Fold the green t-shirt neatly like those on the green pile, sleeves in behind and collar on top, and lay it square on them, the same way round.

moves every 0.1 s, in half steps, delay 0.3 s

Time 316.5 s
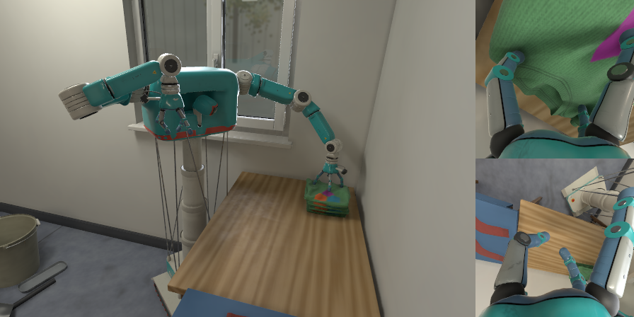C522 R446567484500600500568500573026t500480623i596500608m500520623r404500608e382541465 L625667581501600496473496404126t500596607i564500623m500403608r427500623e583563616

L500482500
L500478500
L497476500
L497472500
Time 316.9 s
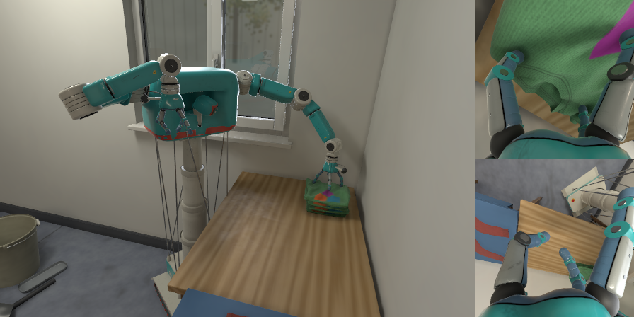C522 R446567484500600501568500573026t500480623i596500608m500520623r404500608e382541465 L625665581501600496473496404126t500596607i564500623m500403608r426500623e584561617

L496466499500498500500
L488458493503492500500
L479452485507488501500
L470450480510482498500
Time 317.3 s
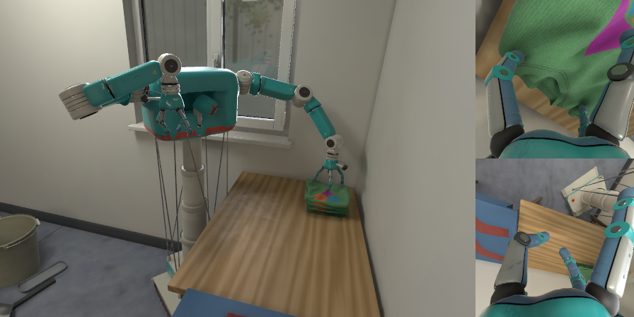C522 R446567484500600500568500573026t500480623i596500608m500520623r404500608e382541465 L625660581501600496473496404126t500596607i564500623m500403608r426500623e585557619

L464452478510480498500
L463456479508480496500e503454487
L464462481505482497500e499460486
L466468482503484497500
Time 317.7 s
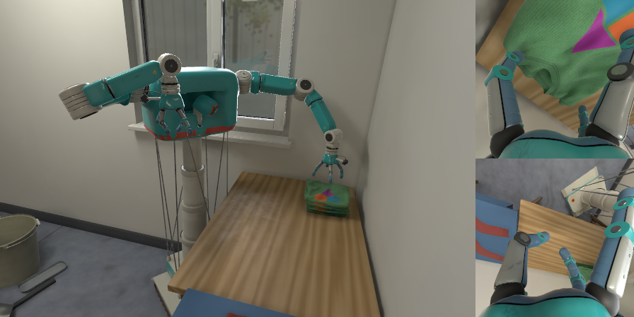C522 R446567484500600500568500573026t500480623i596500608m500520623r404500608e382541465 L621651578502600500482501402126t500596607i564500623m500403608r426500622e586547619

L466472482503486497500
L467476483501488498500
L470480486501490498500
L476484488501492498500
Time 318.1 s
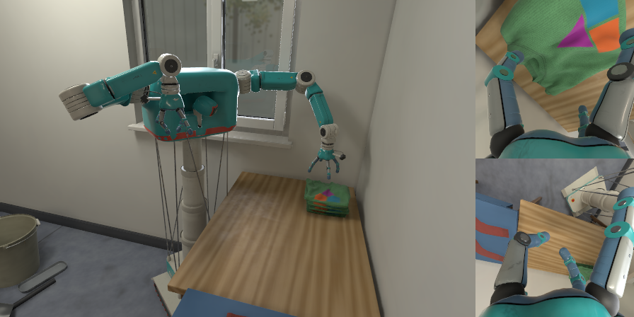C522 R446568484500600501568500573026t500480623i596500608m500520623r404500608e382541465 L613643574504600505496506400126t500596607i564500623m500403608r426500622e586539617

L479486488501492498500
L481490492501494498500
L485490493500496500500
L491494498500496500500
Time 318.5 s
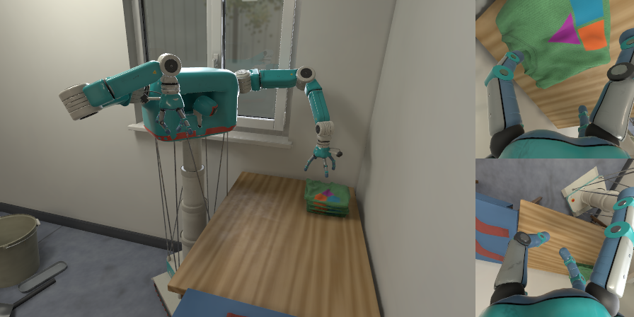C522 R446567484500600500568500573026t500480623i596500608m500520623r404500608e382541465 L607639570506600507504507400126t500596607i564500623m500403608r426500622e586535615

hold
L499498502
hold
Rt500496500m500504500 L497496500t500484512i521500493m500519513r484500491
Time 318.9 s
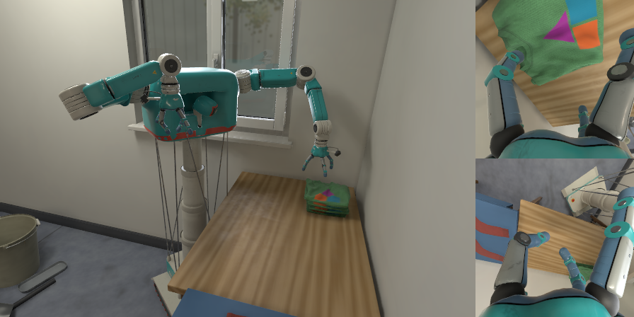C522 R446567484500600501568500573026t500480623i596500608m500520623r404500608e382541465 L604637569506600508508507401126t500596607i564500623m500403608r426500622e585533615

Rt500487500m500512500 L488496495t500476517i529500488m500524516
Rt500480500m500520500 L480494489t500479514i523500489
Rt500475500m500526500 L473492483498500499500i513500492r490500492
Rt500474500m500528500 L464490478i508500494r492500493
Rt500474500m500529500 L453490472500500497500r494500495
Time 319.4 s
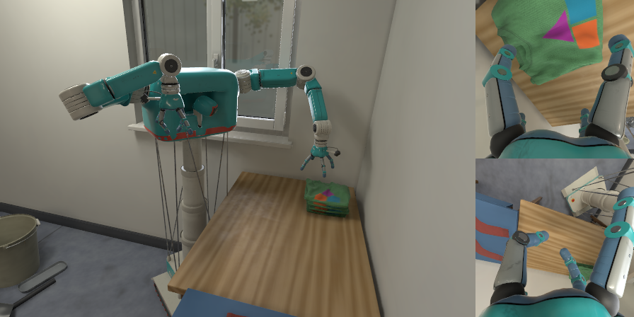C522 R446567484500600500568500573033t500476623i596500608m500523623r404500608e382541465 L602637568506600508508508401126t500584617i581500619m500415617r415500617e585533614

Rt500476500m500527499 L444488464m500501500e494486464
Rm500519499 L436486458500500497500
L429484454498500496500
Rt500495499 L426484454
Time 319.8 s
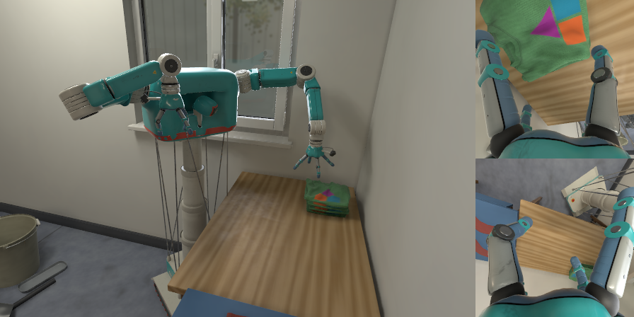C522 R446567484500600500568500573095t500445624i596500608m500554624r404500608e382541465 L595636563507599508508507401126t500573623i595500609m500427623r405500609e585532611

Rt500497499 L429484454498502499500
Rt500499500 L433486458500502497500
L440486463500500497500
L449488468
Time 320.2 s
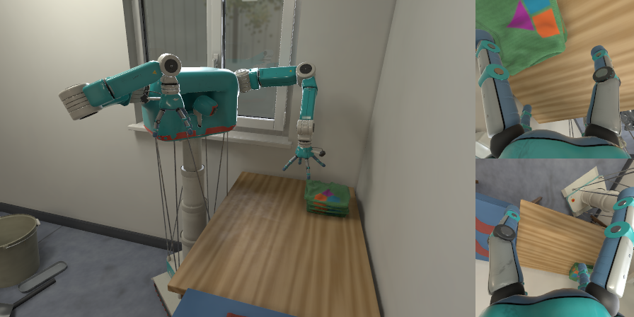C522 R446567484500600500568500573126t500428624i596500608m500573623r404500608e382541465 L580633553510599507508506401126t500573623i595500609m500428623r404500608e583529601

L461492475498500499500
L470492483e489496475
L476492488e489494478
L485494493
